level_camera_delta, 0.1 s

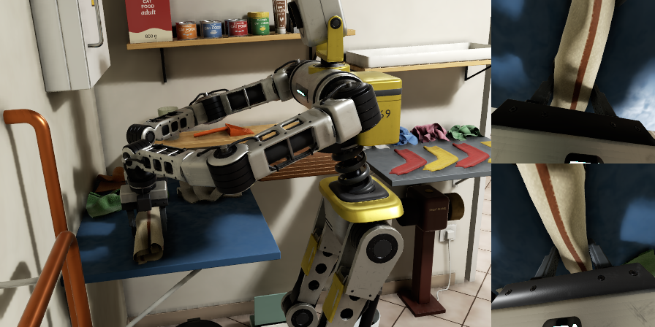R -295 541 1282, 0 100 0, -99 1 -15, 54. L -273 541 1148, -1 99 14, 99 -1 16, 64. Base. Camera 588, -2 31 95, 100 5 0

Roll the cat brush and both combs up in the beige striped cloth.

R488505499499500500497 L488504499500500500498 B500500500
